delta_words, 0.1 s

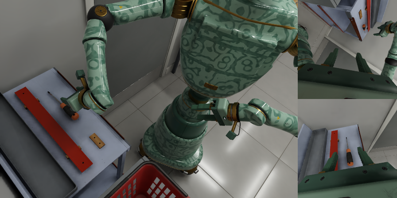R -188 754 520, -58 64 50, 65 -1 76, 62. L 293 727 466, -74 60 29, -60 -79 12, 56. Base. Camera 1838, 12 81 57, 99 -14 0

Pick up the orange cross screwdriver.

R down 19 L down 19
